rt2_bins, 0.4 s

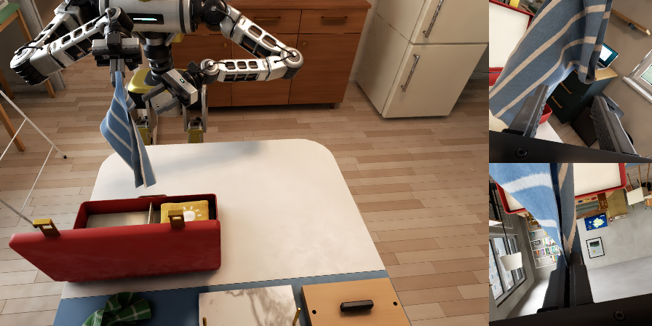R 497 19 439, 93 18 -31, -19 98 0, 2. L 409 66 319, 70 -70 -14, -65 -70 28, 50. Base. Camera 1200 312 841, -73 2 -68, 0 100 3

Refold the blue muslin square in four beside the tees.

0 128 128 128 128 128 128 255 130 117 139 119 130 109 138 128 128 128
